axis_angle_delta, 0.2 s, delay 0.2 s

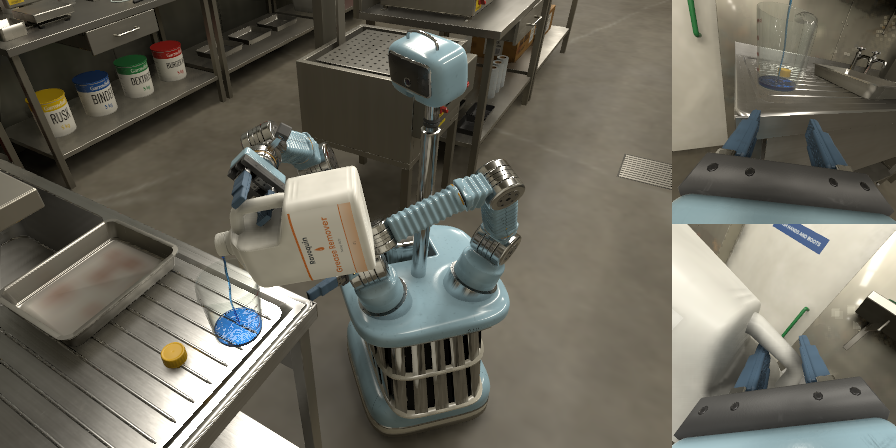R 401 -496 1209, 98 -20 1, -14 -66 74, 42. L 292 -416 898, 40 -91 -10, -92 -40 0, 64. Camera 1083 -486 1704, -77 15 -63, 22 97 -4

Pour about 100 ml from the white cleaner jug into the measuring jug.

right position: 0.3 2.0 0.7; rotation: -0.99 0.15 0.03 6.8; gripper: 0.0
left position: 0.0 0.0 0.0
